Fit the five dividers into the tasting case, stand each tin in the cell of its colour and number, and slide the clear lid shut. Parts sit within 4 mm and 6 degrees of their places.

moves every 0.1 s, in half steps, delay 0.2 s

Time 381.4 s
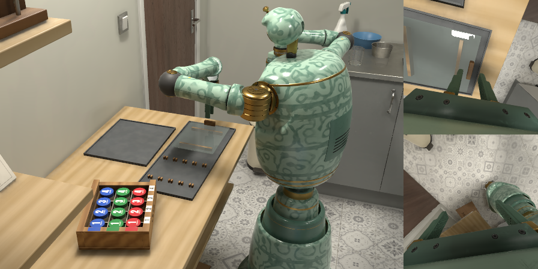C529 R591709765500600500572500430110e663663770 L511726703500600500534500594036e473663641

L500530497
L500514500500500500464
hold
hold
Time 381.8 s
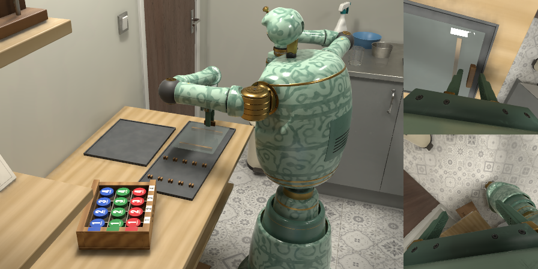C529 R591709765500600500572500430110e663663770 L512734703502600501535499594036e473669641

hold
L501496498
L501486498
L500468500
L500442500
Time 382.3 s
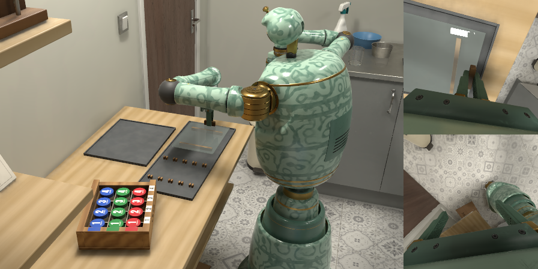C529 R591709765500600500572500430110e663663770 L512735703502600501535499594011e473670641

L497422495
L478420476500498500500e491452467
L456432453500496500500
L431460430500494500500
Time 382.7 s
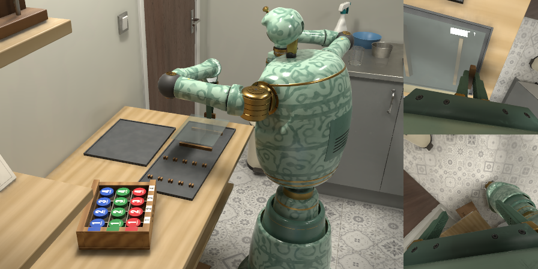C529 R591709765500600500572500430110e663663770 L511723703502600501535499594011e473661640

L417488415499494502500
L411500410497494500500
L411500410497494500500
L412502409499492502500e503518388
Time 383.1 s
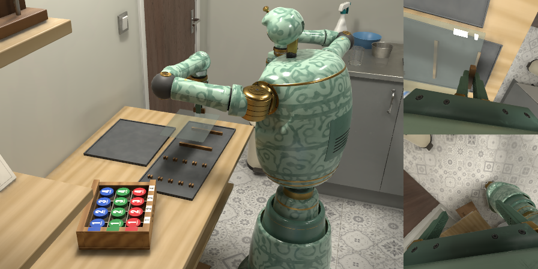C529 R591709765500600500572500430110e663663770 L497714689501600502531497595011e468657621

L412502409499492502500e510522394
L409502409499494502500
L409502409499494502500
L411502407499492502500
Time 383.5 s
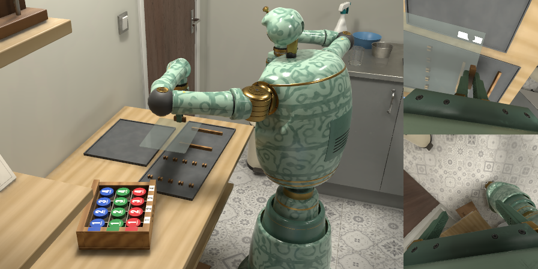C529 R591709765500600500572500430110e663663770 L477714670501600503526497596011e468661596

L411500407499492502500
L411500410497492500500
L417502415497494500500
L436502433497494503500
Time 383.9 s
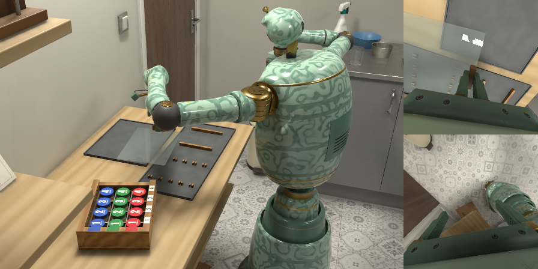C529 R591709765500600500572500430110e663663770 L457715651500600504522496598011e474664578

L457500454
L478500476
hold
hold
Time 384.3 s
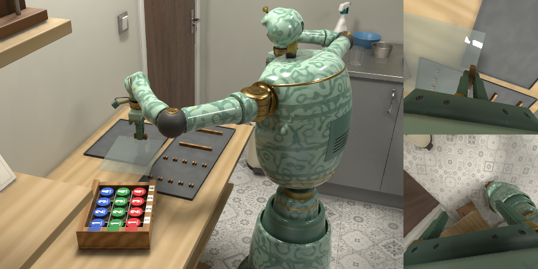C529 R591709765500600500572500430110e663663770 L443715636499600503518497598011e478665571

hold
L503518500498498499500
L503536500
L500536500
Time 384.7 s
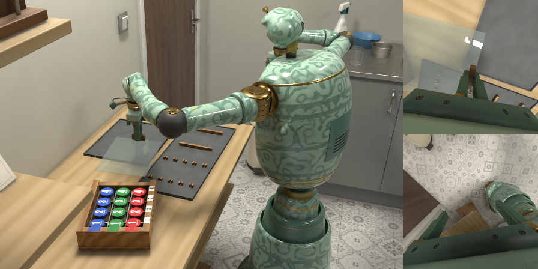C529 R591709765500600500572500430110e663663770 L442715636499600503517497598011e478665570

L501528498499500502500
L504516498
L507508498
L515502497502498501500
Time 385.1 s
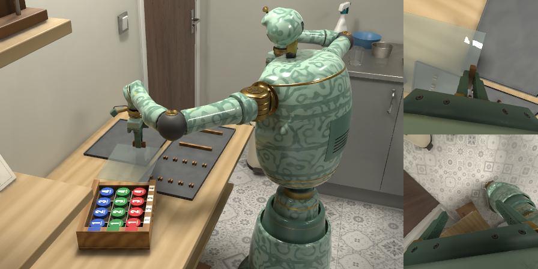C529 R591709765500600500572500430110e663663770 L442723636499600502517498599011e478667571

L519500495502496501500
L498498490503488500500
L473498483503480500500
L462500476500476500500
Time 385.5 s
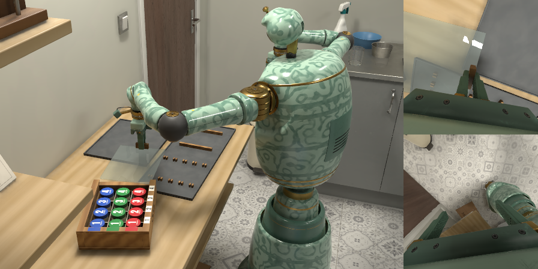C529 R591709765500600500572500430110e663663770 L445724635499600502516499599011e478667569

L465500473500478500500
L475500471500486500500
L485500472499492502500
L494500482
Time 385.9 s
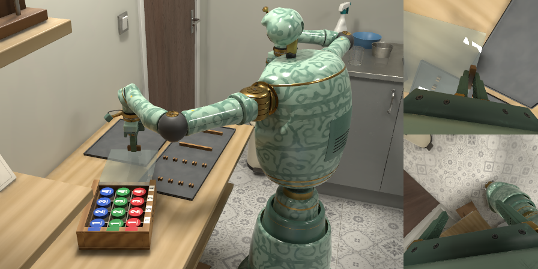C529 R591709765500600500572500430110e663663770 L438724631499600502502498600011e478667569

hold
hold
L500498472
L500498443
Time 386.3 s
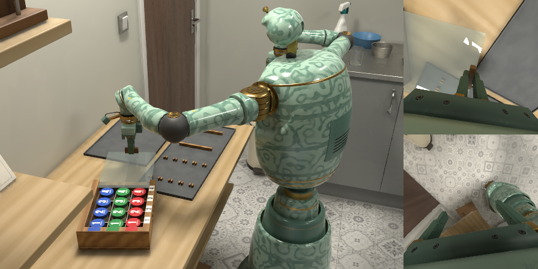C529 R591709765500600500572500430110e663663770 L436724627499600501499499600011e479667568

L502500426500500500500
L503500419
L502500416
L501500415
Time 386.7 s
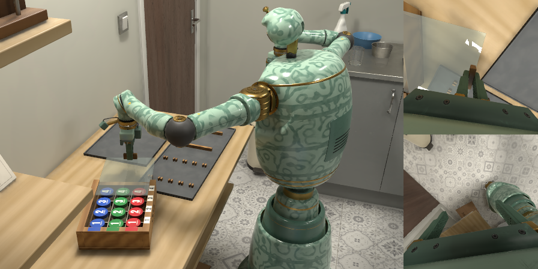C529 R591709765500600500572500430110e663663770 L436724614499600501499499600011e484667561

L502500413
L502500413
L501500415
L502502416
